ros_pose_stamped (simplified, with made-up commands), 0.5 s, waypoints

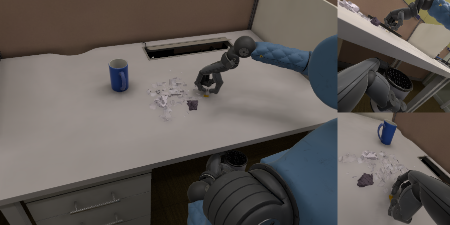R 667 -40 781, -21 11 -97, 86 50 -13, 1, tips 17 33 107, 25 57 108, 6 44 75, -13 40 67. L 407 -20 667, -9 -92 -38, -100 10 0, 68, tips 17 -1 124, 27 -88 126, 6 -84 124, -16 -84 121. Camera -43 479 1449, 66 -34 -67, -41 -91 5
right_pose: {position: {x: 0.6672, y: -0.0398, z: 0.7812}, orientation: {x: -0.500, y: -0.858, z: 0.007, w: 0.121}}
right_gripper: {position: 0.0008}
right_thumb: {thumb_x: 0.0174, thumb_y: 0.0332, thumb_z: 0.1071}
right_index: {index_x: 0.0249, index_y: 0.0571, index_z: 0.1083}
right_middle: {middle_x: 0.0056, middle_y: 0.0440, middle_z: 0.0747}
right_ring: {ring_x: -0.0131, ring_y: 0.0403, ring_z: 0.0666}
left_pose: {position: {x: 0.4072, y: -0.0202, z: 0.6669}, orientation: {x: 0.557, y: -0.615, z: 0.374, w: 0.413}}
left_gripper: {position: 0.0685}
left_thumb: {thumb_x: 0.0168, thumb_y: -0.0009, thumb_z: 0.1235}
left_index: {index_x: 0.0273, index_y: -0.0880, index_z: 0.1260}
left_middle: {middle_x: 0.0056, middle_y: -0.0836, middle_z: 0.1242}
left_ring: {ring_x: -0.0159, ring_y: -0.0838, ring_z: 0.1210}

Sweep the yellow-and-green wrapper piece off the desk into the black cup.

right_pose: {position: {x: 0.6674, y: -0.0400, z: 0.7669}, orientation: {x: -0.500, y: -0.858, z: 0.007, w: 0.121}}
right_gripper: {position: 0.0005}
right_thumb: {thumb_x: 0.0173, thumb_y: 0.0337, thumb_z: 0.1075}
right_index: {index_x: 0.0249, index_y: 0.0580, index_z: 0.1093}
right_middle: {middle_x: 0.0056, middle_y: 0.0446, middle_z: 0.0750}
right_ring: {ring_x: -0.0131, ring_y: 0.0403, ring_z: 0.0663}
left_pose: {position: {x: 0.4072, y: -0.0202, z: 0.6670}, orientation: {x: 0.558, y: -0.615, z: 0.374, w: 0.413}}
left_gripper: {position: 0.0535}
left_thumb: {thumb_x: 0.0172, thumb_y: -0.0120, thumb_z: 0.1244}
left_index: {index_x: 0.0283, index_y: -0.0875, index_z: 0.1261}
left_middle: {middle_x: 0.0056, middle_y: -0.0739, middle_z: 0.1222}
left_ring: {ring_x: -0.0169, ring_y: -0.0829, ring_z: 0.1210}
